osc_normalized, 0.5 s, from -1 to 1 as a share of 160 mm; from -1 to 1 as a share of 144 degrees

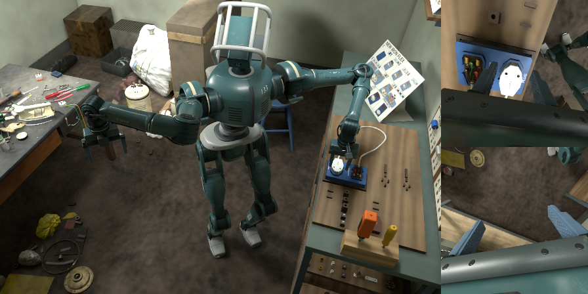R 163 -571 345, 0 0 -100, 0 100 0, 110. L 345 336 119, 3 0 -100, -65 -76 -1, 57. Base. Camera 1164 -519 1253, -68 26 -69, 36 93 0

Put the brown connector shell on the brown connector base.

[0.000, 0.000, 0.000, 0.000, 0.000, 0.000, -1.00, 0.598, 0.019, -0.045, -0.020, -0.018, -0.012, 0.07, 0.000, 0.000, 0.000]
